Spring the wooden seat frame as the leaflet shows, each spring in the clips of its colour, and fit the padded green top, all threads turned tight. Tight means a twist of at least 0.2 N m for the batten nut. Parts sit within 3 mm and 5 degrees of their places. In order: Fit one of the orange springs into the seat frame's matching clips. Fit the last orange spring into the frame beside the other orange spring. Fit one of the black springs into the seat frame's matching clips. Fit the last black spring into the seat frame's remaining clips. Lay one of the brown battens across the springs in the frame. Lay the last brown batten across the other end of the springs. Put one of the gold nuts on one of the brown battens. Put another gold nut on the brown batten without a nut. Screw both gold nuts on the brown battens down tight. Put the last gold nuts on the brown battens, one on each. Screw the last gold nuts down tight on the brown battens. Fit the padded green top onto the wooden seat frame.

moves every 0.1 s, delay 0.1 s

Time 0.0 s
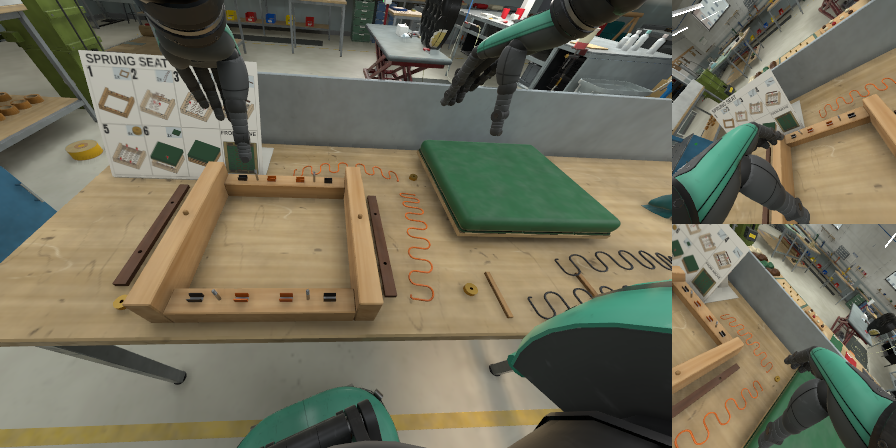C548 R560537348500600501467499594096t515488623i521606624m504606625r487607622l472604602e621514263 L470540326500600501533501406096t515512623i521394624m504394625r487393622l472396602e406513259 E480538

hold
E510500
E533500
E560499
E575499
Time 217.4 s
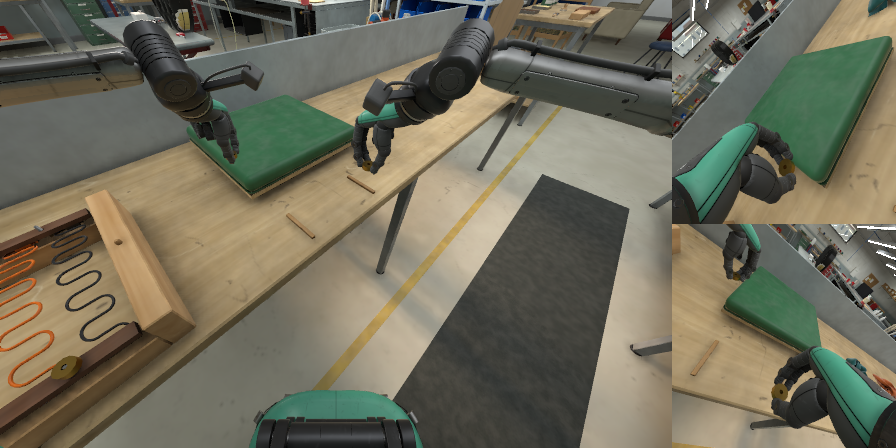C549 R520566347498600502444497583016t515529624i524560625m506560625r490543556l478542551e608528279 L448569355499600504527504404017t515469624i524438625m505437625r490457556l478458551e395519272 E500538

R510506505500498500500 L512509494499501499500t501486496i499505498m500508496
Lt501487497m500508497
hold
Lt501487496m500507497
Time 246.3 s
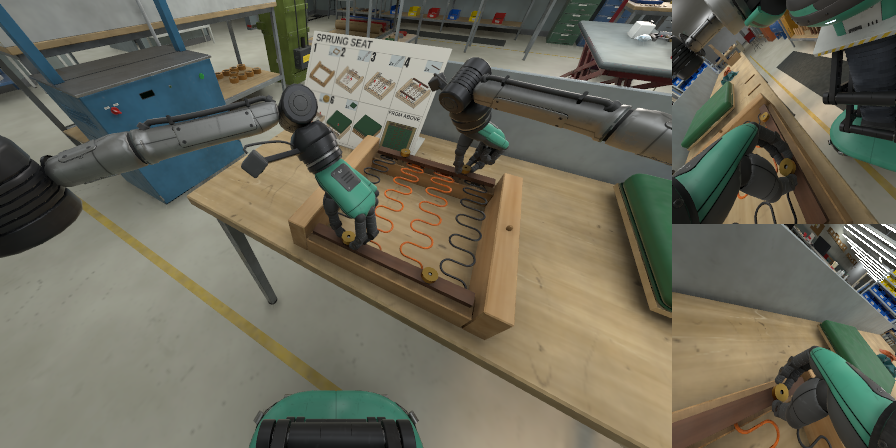C550 R581584365503600502595496530021t513527624i524563625m506563625r490543556l478542551e598532282 L507584311503600498417504556021t515472625i524435625m506436626r490457556l478458551e414538288 E500538

R500500498499453501500t500497500i500503500m500503500e534498469 L500500498500453500500t501503500m500497500e470484482
R500500499500454500500 L500499498501453500500i500499500
R501500499500456500500t500499500m500503500r500499502l500499501 L501499499500455499500m500497500r500501501l500500501
R501500499500458501500t501501500i500501500r500497504l501498505 L501499499500458499500t499501499r500502504l500502504
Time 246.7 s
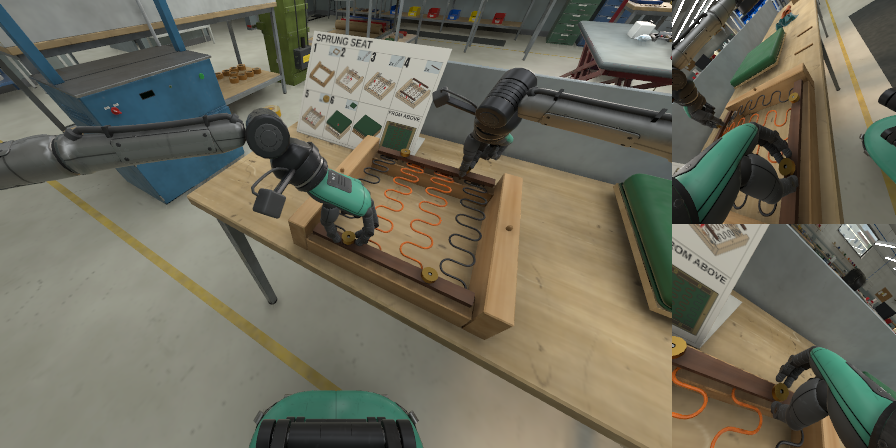C550 R580584365502600503551496586027t513524624i524567625m506566625r490543556l478542551e614532268 L507584311503600501401503486027t516474625i524432625m506432626r490457556l478458551e401530281 E500538

R501500499500459501500i500501500r500498506l500499504 L501499499500459500500m501500499l500501503
R501500500500457501500i500501500r500499503l501498504 L501499500500456501500r500501506l501501504
R502499500500456501500t501500500r500500502l501499504e506501491 L501500500500454500500
R502499501500456501500r500500502l501499504 L501499501501454500500l501502504
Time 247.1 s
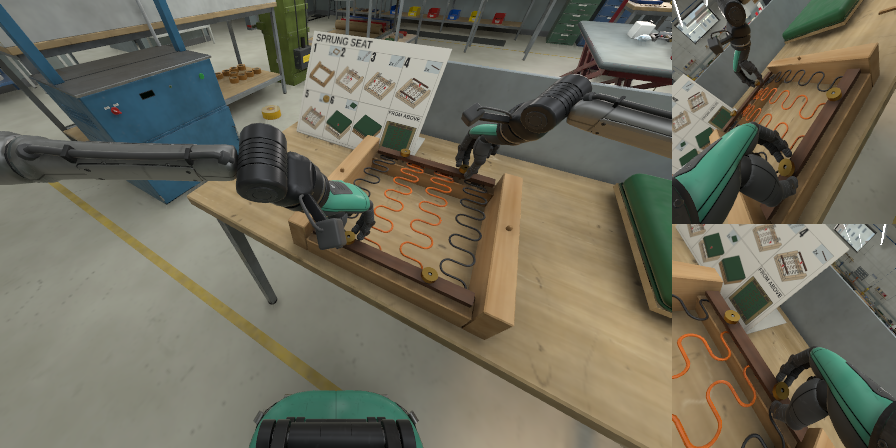C550 R580584364500600503492497600027t514525624i524568625m506568625r490540561l478539556e618533261 L507584311502600502428503431028t515475624i524432625m506432625r490459561l478460555e404527282 E500538

R502499501500456501500 L501499501500455500500r500500502
R501500501500455501500r500500502 L501500501500454501500r500500502l501501503
R501499501500453501500r500500502l500500501 L501500501500453501500r500500502
R500499501500456501500r500500502 L501500501500455501500r500500502e547502517
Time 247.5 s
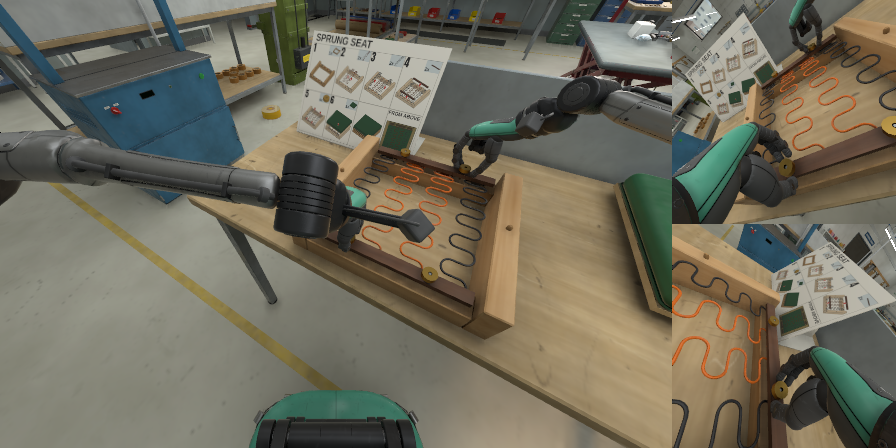C550 R581584364498600503440497580028t515525624i524568625m506568625r490540564l479539559e617535264 L507583311502600503477504403028t515475624i524432625m507432625r490459564l479461558e414527288 E500538

R499499501501461501500r500500502 L500500500499460501500l500500501e542498512
R499499501501474500500 L500500499499473502500r500501501
R499499500500488500500
L500499499500498501500
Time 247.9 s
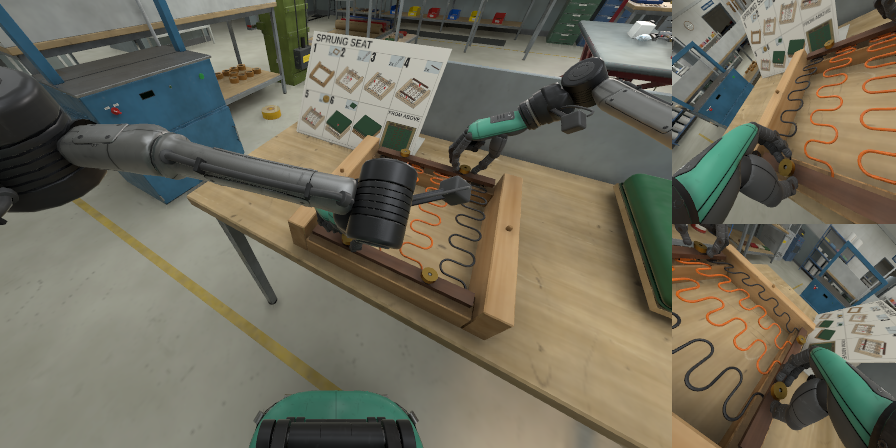C550 R581584365496600502407496538028t515525624i524568625m507568625r490540566l479539560e607538275 L507584311500600503531503405028t515475624i524432625m507432625r490459566l479461560e430527293 E500538

hold
L500500500500500500500
L500500500
Rt500504500i500497500m500497500 Lt500498500i500503500m500503500e500495500
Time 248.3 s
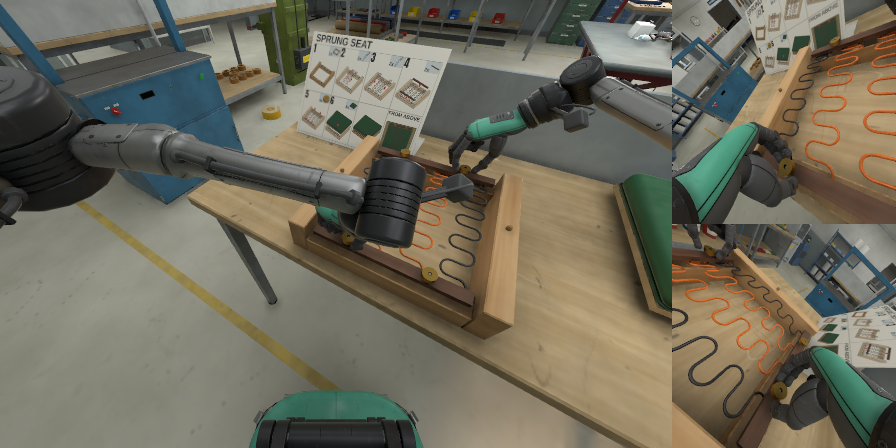C550 R581584365496600501406496535028t515525624i524568625m507568625r490540566l479539560e606538276 L507584311499600503533504406028t515475624i524432625m507432625r490460566l479461560e431527294 E500538

Rt500505500i500496500m500496500 Lt500492500i500504500m500504500
R500500499t500505500i500496500m500496500 L500500500t500491500i500504500m500504500e502490499
R500499499500501500500t500505500i500495500m500495500 L500500500500501500500t500497500i500504500m500504500e500490499
R500500499500502500500t500499500i499500500m500495500 L500500500500502500500t500503500i500504500m500499500e499492499
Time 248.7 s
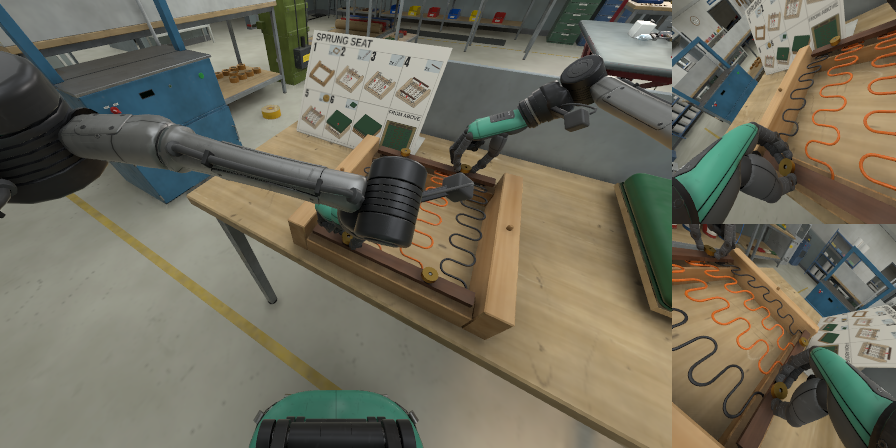C550 R581583365496600501407496536020t515529625i524565626m506564625r490540566l479539560e606537276 L507583311499600504532504405020t515470625i524436625m507435625r490460566l479461560e431523293 E500538

R500500500500503500500t501502500i500499500m500499500 L500500499500503500500i500505500e498495499
R501500500500507500500t502511497i499495498m500497498r500500499l500500499 L500500499500506500500t500493499i499502500m500503499r500500499l500500499
R501500499500514500500t502518495i499492498m499495497r500500497l501500497 L500500499500514500500t501485497i499505498m499508498r500500497l501500498
R500500498500524499500e520495478 L500500499500525500500t501487497i499504498m499506498l501500497
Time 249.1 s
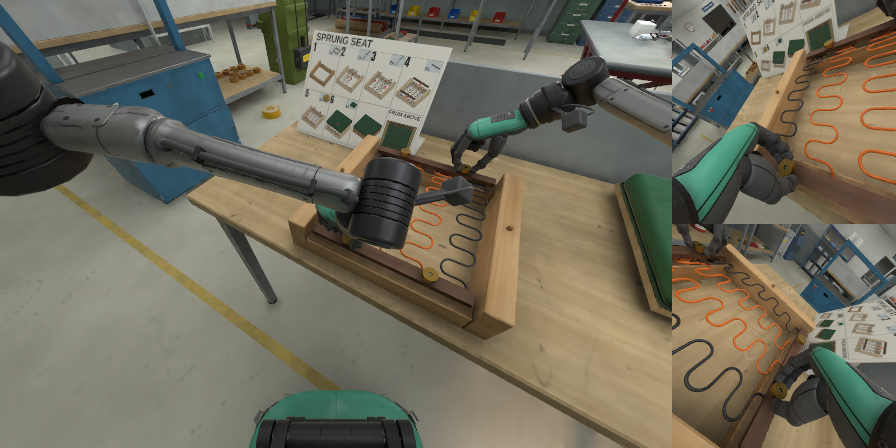C550 R581584365496600501410496543018t515530624i524564625m507562625r490540566l478539559e608537274 L507584311499600504525504403019t515471624i524438626m507435625r490460566l479461559e430522293 E500538

R499500499500536499500i499491498m500494498r500500497 L499500499500537499500i499505498r500500497
R499500499500544500500r500500497l501501497 L498499499500545499500t500488497i499506498m500506498r500500497l501500497
R499500499501545500500t504517495i498490497m500492497 L498499500500546499500t500486495i499508497m500508497r500500497
R498500499501544500500t504520493i498489496m499491496r500500497 L499500500500544499500t500483495i498509497m500509497r500500497l501500498
